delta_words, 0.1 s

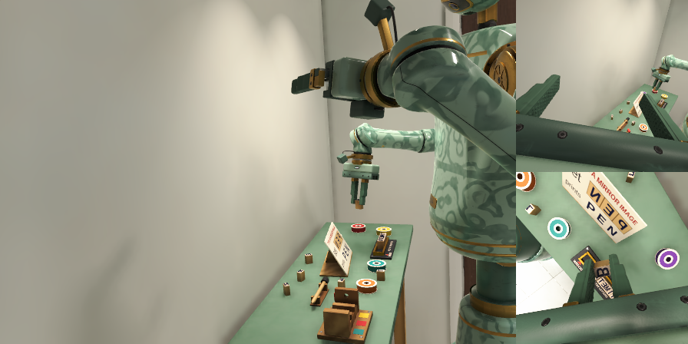R 297 367 1415, -17 97 -15, -69 -1 73, 21. L 115 4 683, -33 7 94, 93 20 31, 110. Base. Camera 553, -1 17 99, 100 9 0

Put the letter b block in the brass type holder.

R right 23 down 1 near 4 ccw 9 close 21 L right 0 B500500500
